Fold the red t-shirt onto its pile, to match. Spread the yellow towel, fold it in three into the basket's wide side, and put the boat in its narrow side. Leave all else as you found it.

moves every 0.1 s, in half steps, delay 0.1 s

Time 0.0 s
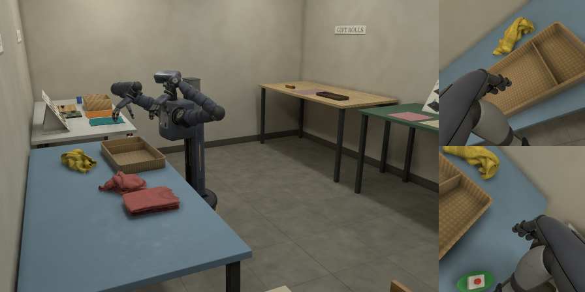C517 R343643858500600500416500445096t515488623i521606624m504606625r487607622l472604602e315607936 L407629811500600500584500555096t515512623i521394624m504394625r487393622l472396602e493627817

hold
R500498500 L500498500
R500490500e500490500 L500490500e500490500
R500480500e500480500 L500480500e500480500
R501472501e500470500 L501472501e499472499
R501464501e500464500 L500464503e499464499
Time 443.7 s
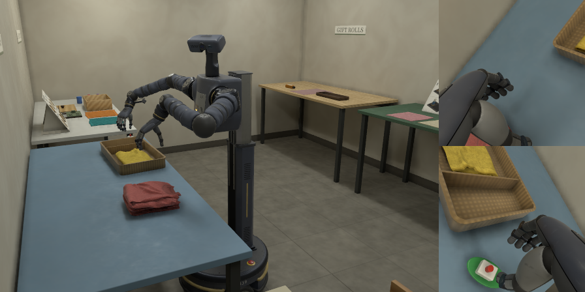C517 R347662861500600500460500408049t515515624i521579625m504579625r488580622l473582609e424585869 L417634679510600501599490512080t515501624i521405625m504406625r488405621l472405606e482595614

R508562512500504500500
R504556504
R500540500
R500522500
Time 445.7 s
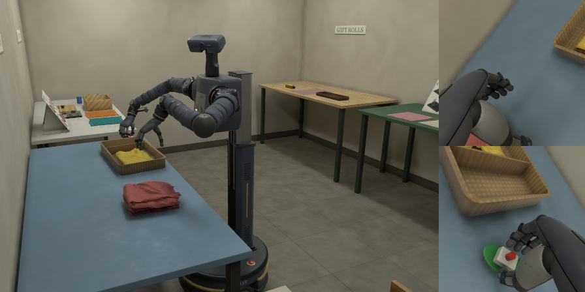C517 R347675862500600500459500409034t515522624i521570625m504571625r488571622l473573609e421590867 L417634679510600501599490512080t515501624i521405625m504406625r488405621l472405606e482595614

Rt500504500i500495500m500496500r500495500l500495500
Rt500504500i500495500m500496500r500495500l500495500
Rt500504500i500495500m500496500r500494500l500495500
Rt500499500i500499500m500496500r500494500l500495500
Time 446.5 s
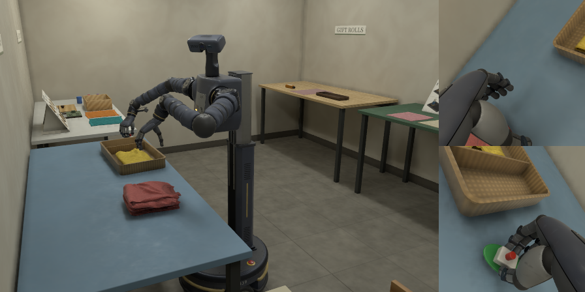C517 R347675862500600500459500409024t515524625i521564626m504563625r488557622l472561609e421590867 L417634679510600501599490512080t515501624i521405625m504406625r488405621l472405606e482595614

Rt500511498i500495499r500502500
Rt501515497i500493499m500500499
Rt501512497i500494498m500497499
Rt501512498i500492498m500495499r500499500l500499500
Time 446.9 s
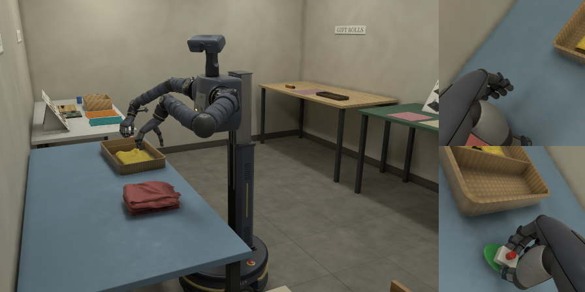C517 R347675862500600500459500409022t515527624i521564626m504564625r488558622l472560609e421590867 L417634679510600501599490512080t515501624i521405625m504406625r488405621l472405606e482595614

Rt501511497
hold
hold
R500488500
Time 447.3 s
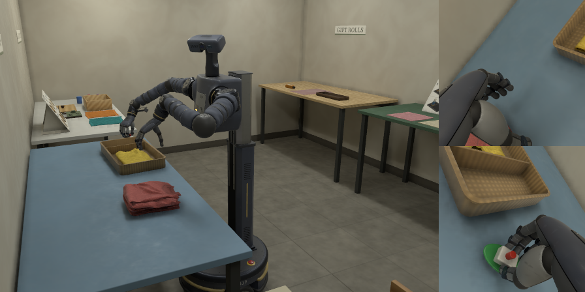C517 R347675862500600500459500409022t515527624i522563626m504564625r488557622l472559609e421590867 L417634679510600501599490512080t515501624i521405625m504406625r488405621l472405606e482595614

R500476500
R501470501
R501466499
R499444490
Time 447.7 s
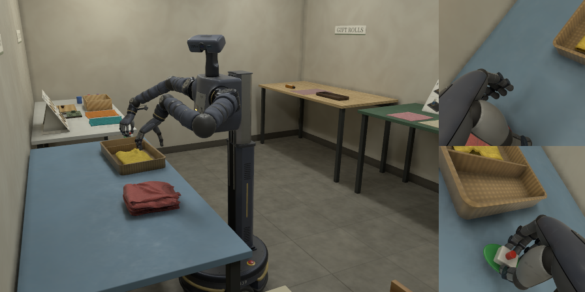C517 R348670863500600500459500409022t515527624i522563626m504564625r488557622l472559609e423587869 L417634679510600501599490513080t515501624i521405625m504406625r488405621l472405606e482595614

R498422480
R501424456
R502440434
R502466422
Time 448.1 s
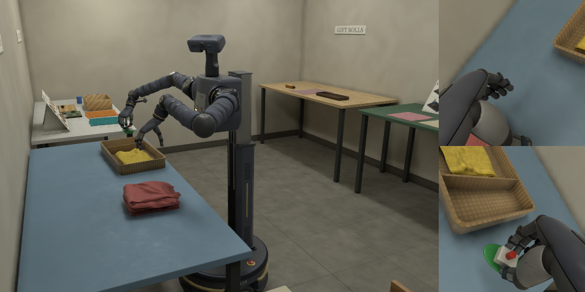C517 R347655855500600500459500409022t515527624i522563626m504564625r488557622l472559609e428580871 L417634679510600501599490512080t515501624i521405625m504406625r488405621l472405606e482595614

R501486421
R500496422
R500496422
R501496421
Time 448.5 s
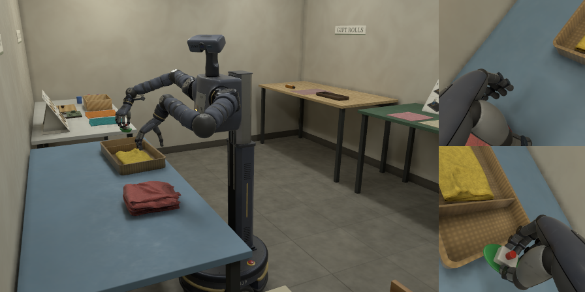C517 R347652838500600501458501409022t515527624i522563626m504564625r488557622l472559609e428579871 L417634679510600501599490513080t515501624i521405625m504406625r488405621l472405606e482595614

R502496425
R500504438499500501500
R500514452
R501518459
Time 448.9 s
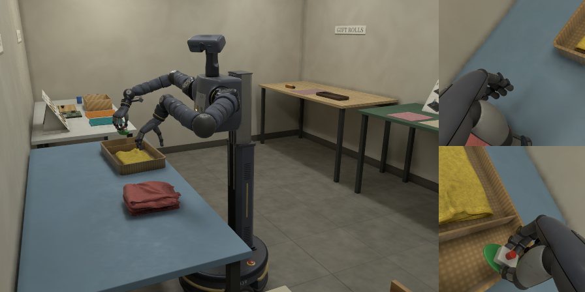C517 R348652823500600500459500409022t515527624i522563626m504564625r488557622l472559609e426581870 L417634678510600501599490512080t515501624i521405625m504406625r488405621l472405606e482595614

R500516462
R500508476
hold
hold
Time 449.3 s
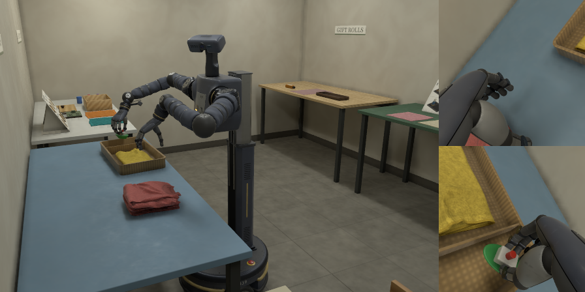C517 R347655817500600500458500409022t515527624i522563626m504564625r488557622l472559609e424583869 L417634679510600501599490512080t515501624i521405625m504406625r488405621l472405606e482595614

Rt502511497i499492497m501495498
hold
hold
R500540500
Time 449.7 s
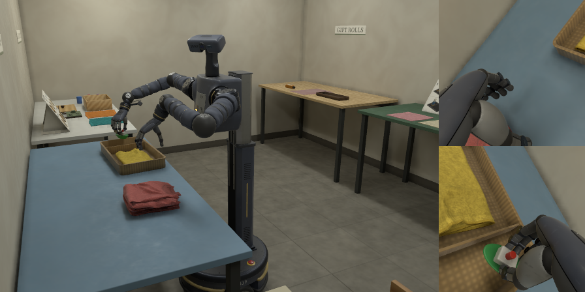C517 R347655817500600500458500409022t516526624i521563625m504563625r488557622l472559609e424583869 L417634679510600501599490512080t515501624i521405625m504406625r488405621l472405606e482595614

R501576501
R500580503
R499562501
R500538500
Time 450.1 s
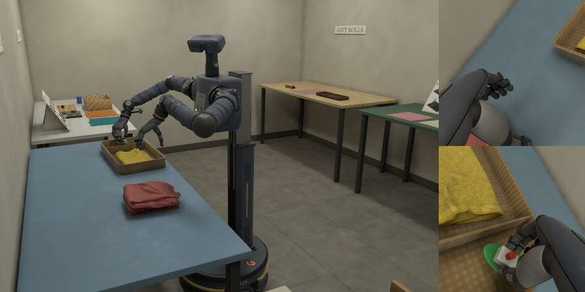C517 R347670817500600500458500409022t516526624i521563625m504563625r488557622l472559609e421589868 L416634679510600501599490513080t515501624i521405625m504406625r488405621l472405606e482595614

R501518499500500500500
R503510500
R501510499
R500506500
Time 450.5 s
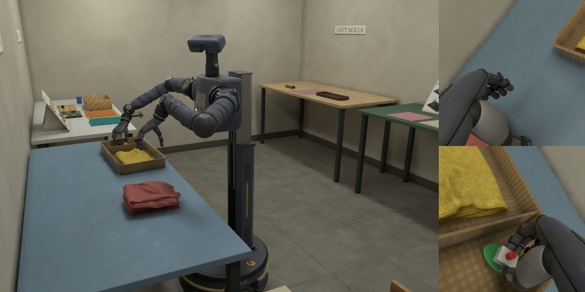C517 R348673817500600500458500409021t516526624i521562625m504562625r488557622l472559609e420591867 L417634679510600501599490513080t515501624i521405625m504406625r488405621l472405606e482595614

hold
hold
R500504500501500499500t501509498i500495499m500498499
Rt500503500i500498500m500499500
Rt500499500i500501500m500501500r500501500l500501500
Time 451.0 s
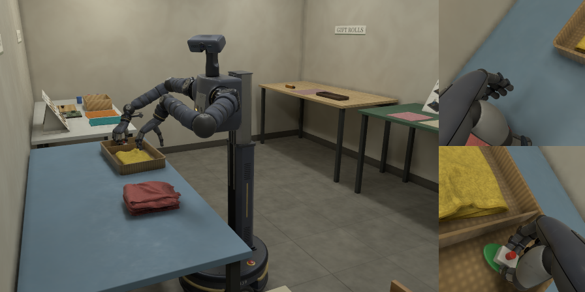C517 R348673817500600500458500409022t516526624i521563625m504563625r488557622l472559609e420591867 L417634678509600501599490512080t515501624i521405625m504406625r488405621l472405606e482595614

Rt500498500i500502500m500502500r500503500l500503500
Rt500497500i500503500m500504500r500504500l500504500
Rt500496500i500504500m500505500r500505500l500505500
Rt500493500i500512500m500511500r500514500l500511501
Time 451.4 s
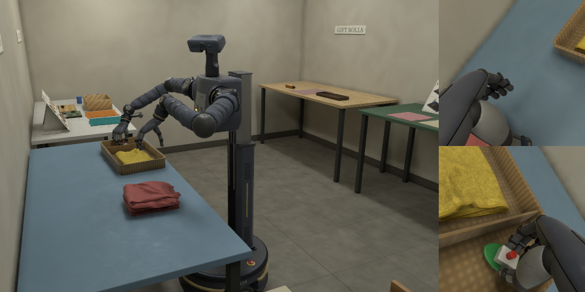C517 R348674817500600500458500409028t516523624i521566625m504566625r488561622l472563609e420591867 L417634679510600501599490512080t515501624i521405625m504406625r488405621l472405606e482595614

R500500500m500511501r500513500l500512500
Ri500507500m500510501l500511500
Rt499500500m500503500r500506500l500507499
Rm500499500
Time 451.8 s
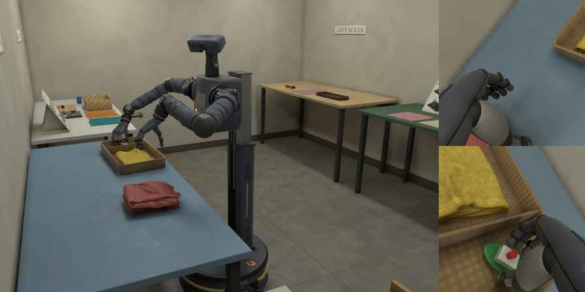C517 R347674817500600500458501409044t515517624i521575625m504577625r488574622l472576609e420591867 L417634679510600501599490512080t515501624i521405625m504406625r488405621l472405606e482595614

Rt500501500
R500494500
R500474500
R500448500
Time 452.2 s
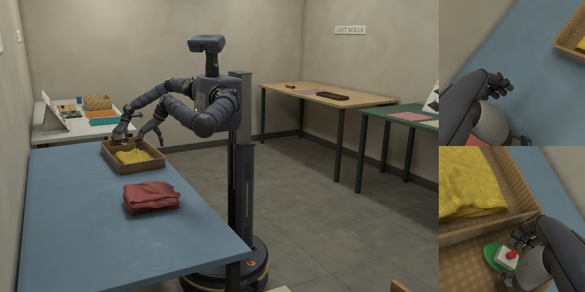C517 R347672817500600500458500409042t515518624i521575625m504575625r488576622l472578609e421590867 L416634679510600501599490512080t515501624i521405625m504406625r488405621l472405606e482595614

R501422499
R503404500t500496500i500504500m500505500r500504500l500504500
R510398508t500491500i500509500m500509500r500509500l501506500
R519402515t500496500i500504500m500504500r500504500l500504500
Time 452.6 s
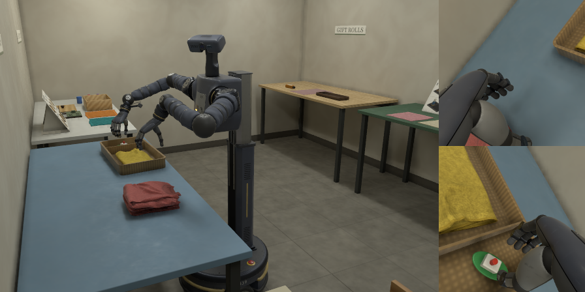C517 R348652818500600501458501409049t515515624i521579625m504579625r488580622l472581609e425582870 L417634678510600501599490513080t515501624i521405625m504406625r488405621l472405606e482595614

R527420518500504500500t500491500i500509500m500508500r500509500l501506500
R533440521500508500500t500497500i500503500m500503500r500503500l500504500e546456512
R534450523499510499500t500491500i500509500m500509500r500509500l500508499e548462511
R531452523499510499500t500497500i500502500m500503500r500502500l500504500
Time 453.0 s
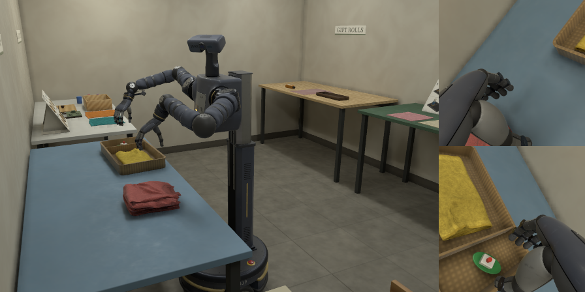C517 R355637822500600500454500411063t515508624i521586625m504586626r488587622l473588609e435572872 L417634679510600501599490512080t515501624i521405625m504406625r488405621l472405606e482595614

R531452523500510500500t500491500i500508500m500508500r500508500l500506499
R530456521500510500500t500494500l500504499
R519472512l500504498
R507490505l500503499
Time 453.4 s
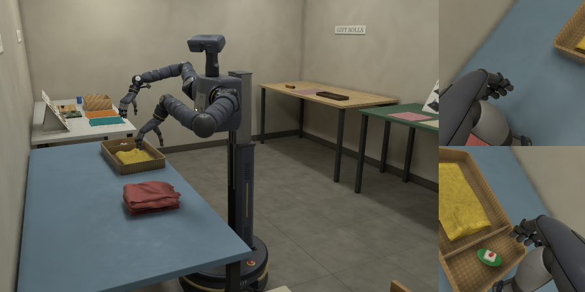C517 R361629826500600500448500414079t515500624i521594625m504594626r487594622l472594607e444565873 L417634679509600501599490512080t515501624i521405625m504406625r488405621l472405606e482595614

hold
hold
hold
hold
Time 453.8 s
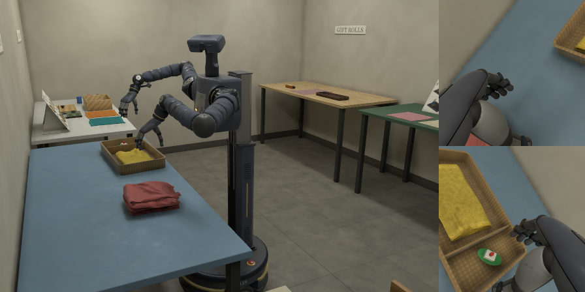C517 R361629827500600500448500414080t515499624i521594625m504594626r487595622l472596607e444565873 L416634679510600501599490512080t515501624i521405625m504406625r488405621l472405606e482595614

hold
hold
hold
hold
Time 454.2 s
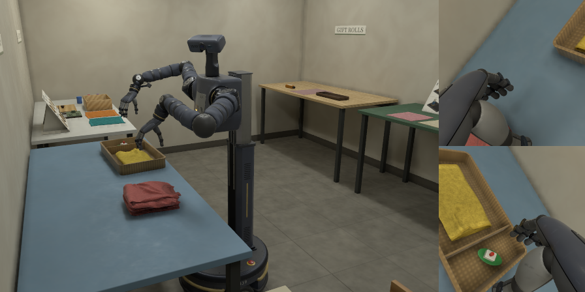C517 R361629827500600500448500414080t515499624i521594625m504594626r487595622l472596607e444565873 L417634679510600501599490512080t515501624i521405625m504406625r488405621l472405606e482595614

hold
hold
hold
hold
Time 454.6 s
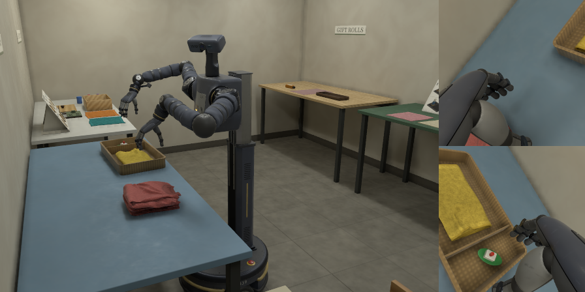C517 R361628827500600500448500414080t515499624i521594625m504594626r487595622l472596607e444565873 L417634679510600501599490512080t515501624i521405625m504406625r488405621l472405606e482595614

done
